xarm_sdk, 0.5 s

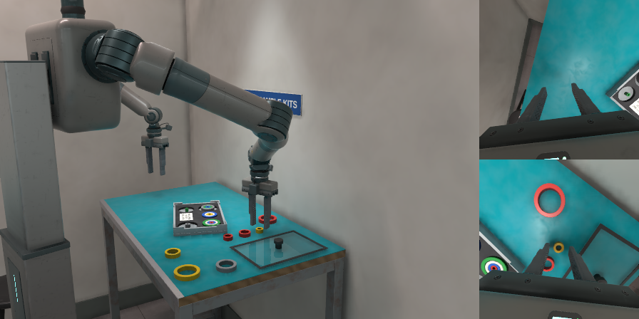R 600 -197 35, 0 -1 -100, 19 -98 1, 49. L 542 421 129, 0 0 -100, 26 -97 0, 64. Camera -435 -1243 612, 65 73 -22, 74 -67 -1
right.set_servo_cartesian([599.6, -197.4, 34.7, 179.6, 0.0, 11.0])
right.set_gripper_position(328)
left.set_servo_cartesian([541.6, 421.2, 128.8, 179.9, 0.0, 14.9])
left.set_gripper_position(426)

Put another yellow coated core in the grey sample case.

right.set_servo_cartesian([599.5, -197.4, 21.9, 179.6, 0.0, 11.1])
left.set_servo_cartesian([541.8, 421.2, 128.6, 179.9, 0.0, 14.9])
